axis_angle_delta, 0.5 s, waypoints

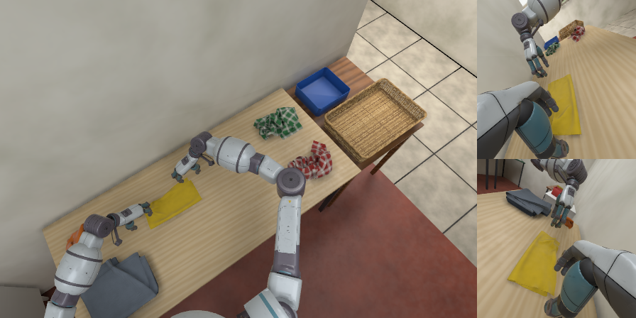R 828 -242 104, 0 1 -100, 14 99 1, 68, tips 21 14 153, 30 102 155, 6 102 155. L 759 62 107, 1 0 -100, -29 96 0, 68, tips 21 -14 153, 30 -102 154, 6 -102 154. Base. Camera 175 -168 1500, 38 -22 -90, -56 -83 -4

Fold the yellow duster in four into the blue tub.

right position: -0.9 -0.1 0.0; rotation: 0.00 0.02 1.00 11.5; gripper: 6.8; thumb: 0.0 0.0 0.0; index: 0.0 0.0 0.0; middle: 0.0 0.0 0.0
left position: -1.9 0.1 0.2; rotation: 0.00 0.03 -1.00 13.4; gripper: 6.8; thumb: 0.0 0.0 0.0; index: 0.0 0.0 0.0; middle: 0.0 0.0 0.0
base: 0.0 0.0 0.0
